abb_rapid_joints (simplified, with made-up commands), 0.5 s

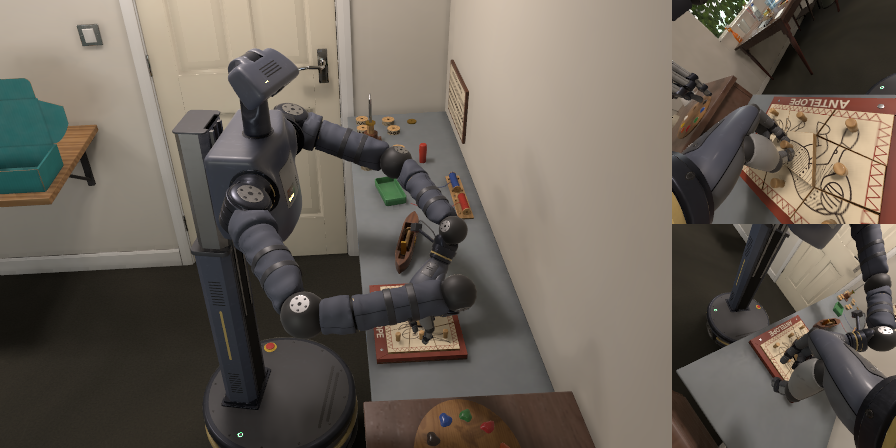R joints 68 55 -59 74 111 -109 -103, 490 -351 943, 0 0 -100, -59 81 0, 14, tips 15 27 124, 15 67 125, 6 43 74, -10 40 66, -21 39 59. L joints 72 0 -88 59 114 -66 -73, 476 -144 835, -5 -7 -100, 53 84 -9, 1, tips 15 -35 124, 16 -57 125, 6 -45 62, -10 -43 56, -22 -42 51. Torso joints 667. Base. Camera 527 -1388 1976, -17 80 -57, 98 17 -5
T_ROB_R: MoveAbsJ [67.8,55.2,-59.4,74.2,111.0,-109.3,-102.8], v10, fine, tool0;
T_ROB_R: g_MoveTo 13.6;
T_ROB_R: Set_thumb [15.1,26.7,124.0];
T_ROB_R: Set_index [15.0,67.4,125.4];
T_ROB_R: Set_middle [6.4,43.2,73.8];
T_ROB_R: Set_ring [-9.7,40.1,65.8];
T_ROB_R: Set_little [-21.4,39.4,59.2];
T_ROB_L: MoveAbsJ [72.2,0.1,-88.3,59.4,114.2,-66.1,-73.3], v10, fine, tool0;
T_ROB_L: g_MoveTo 0.9;
T_ROB_L: Set_thumb [15.3,-35.4,124.0];
T_ROB_L: Set_index [15.9,-57.2,125.0];
T_ROB_L: Set_middle [6.2,-45.5,62.4];
T_ROB_L: Set_ring [-10.2,-43.0,56.0];
T_ROB_L: Set_little [-21.9,-41.8,50.9];
Set_torso [666.8];
Set_base [0.0,0.0,0.0];

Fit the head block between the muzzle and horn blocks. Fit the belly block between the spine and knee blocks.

T_ROB_R: MoveAbsJ [67.8,55.2,-59.4,74.3,111.1,-109.3,-102.8], v10, fine, tool0;
T_ROB_R: g_MoveTo 13.3;
T_ROB_R: Set_thumb [15.2,26.5,124.0];
T_ROB_R: Set_index [14.9,66.5,125.4];
T_ROB_R: Set_middle [6.3,43.2,73.7];
T_ROB_R: Set_ring [-9.7,40.3,65.5];
T_ROB_R: Set_little [-20.9,39.5,59.3];
T_ROB_L: MoveAbsJ [72.3,-2.4,-90.4,57.2,111.7,-66.3,-71.7], v40, fine, tool0;
T_ROB_L: g_MoveTo 0.0;
T_ROB_L: Set_thumb [16.5,-44.9,121.2];
T_ROB_L: Set_index [17.2,-48.0,122.1];
T_ROB_L: Set_middle [6.2,-45.4,62.2];
T_ROB_L: Set_ring [-10.6,-42.5,55.7];
T_ROB_L: Set_little [-21.5,-41.8,50.7];
